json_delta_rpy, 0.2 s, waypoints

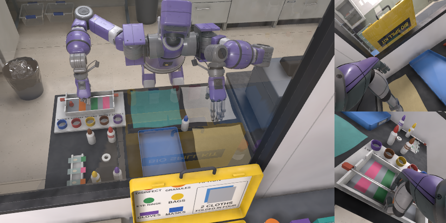R 219 -436 31, -31 4 -95, 95 -4 -31, 12, tips 18 28 106, 17 66 107, 6 43 74, -10 40 66. L 546 88 262, 0 0 -100, -100 0 0, 96, tips 15 12 123, 21 -106 124, 4 -106 125, -13 -107 122. Base. Camera 1295 -255 1169, -63 14 -76, 16 99 5

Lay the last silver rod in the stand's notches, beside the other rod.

{"right": {"position": {"x": 2.1, "y": -0.2, "z": 23.3}, "rotation": {"roll": -0.5, "pitch": -0.4, "yaw": 0.3}, "grip": 0.09, "thumb": {"thumb_x": 0.0, "thumb_y": 2.1, "thumb_z": 0.0}, "index": {"index_x": 0.0, "index_y": -2.0, "index_z": 0.0}, "middle": {"middle_x": 0.0, "middle_y": 0.1, "middle_z": 0.2}, "ring": {"ring_x": 0.0, "ring_y": 0.0, "ring_z": 0.1}}, "base": {"forward": -0.7, "left": 0.1, "turn_left": 0.0}}
